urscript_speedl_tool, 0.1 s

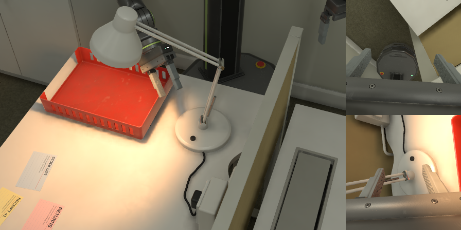R -51 1070 1039, 37 63 -69, -65 70 30, 65. L 417 930 1099, 0 100 0, -92 0 -39, 110. Camera 1221, -3 75 66, 100 4 0

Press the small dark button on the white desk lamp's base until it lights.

speedl(in_tool([0.012, -0.002, -0.059, 0.06, 0.18, 0.04]), a=5) # right
rq_move(11) # right
speedl(in_tool([0.000, 0.001, 0.000, 0.00, 0.00, 0.00]), a=5) # left
rq_move(0) # left
